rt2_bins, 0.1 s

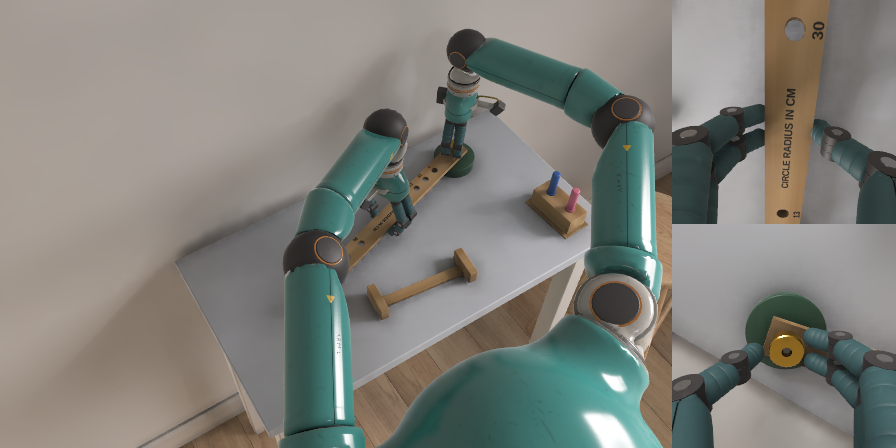R 610 -382 62, -1 0 -100, -62 78 1, 33, tips 0 -25 145, 12 24 146, -12 25 146. L 542 -163 40, -4 1 -100, 96 28 -4, 32, tips 0 29 145, 12 -21 146, -12 -21 146. Base. Camera -128 320 1138, 52 -29 -80, -54 -84 -5

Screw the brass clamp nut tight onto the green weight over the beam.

0 128 128 128 128 127 170 189 128 128 128 128 128 128 128 128 128 128 128 128 128 128 128 220 128 128 128 128 128 128 128 128 128 128 128 128
